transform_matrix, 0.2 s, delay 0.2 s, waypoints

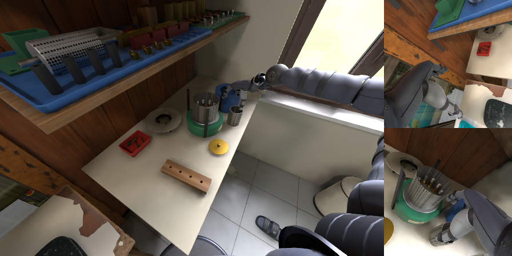R 633 -343 196, 14 8 -99, 88 44 16, 87, tips 15 -4 124, 24 98 126, 6 98 125, -10 40 66, -21 39 60. L 299 399 432, 0 0 -100, -100 0 0, 96, tips 15 12 123, 21 -106 124, 4 -106 125, -13 -107 122, -28 -104 102. Base. Head -13 46. Camera 128 -19 592, 68 -16 -72, -23 -97 0
right matrix: -0.451 0.881 0.143 0.633 0.892 0.444 0.083 -0.343 0.010 0.165 -0.986 0.196; gripper: 0.087; thumb: 0.015 -0.004 0.124; index: 0.024 0.098 0.126; middle: 0.006 0.098 0.125; ring: -0.010 0.040 0.066; little: -0.021 0.039 0.060
left matrix: 0.001 -1.000 0.000 0.299 -1.000 -0.001 0.000 0.399 0.000 0.000 -1.000 0.432; gripper: 0.096; thumb: 0.015 0.012 0.123; index: 0.021 -0.106 0.124; middle: 0.004 -0.106 0.125; ring: -0.013 -0.107 0.122; little: -0.028 -0.104 0.102
base: 0.000 0.000 0.000
head: -0.235 0.798

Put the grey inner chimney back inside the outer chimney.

right matrix: -0.480 0.875 0.065 0.650 0.877 0.479 0.033 -0.377 -0.002 0.073 -0.997 0.175; index: 0.024 0.097 0.125; little: -0.021 0.039 0.059
left matrix: 0.000 -1.000 0.000 0.300 -1.000 0.000 0.000 0.399 0.000 0.000 -1.000 0.432
base: 0.000 0.000 0.001
head: -0.233 0.798
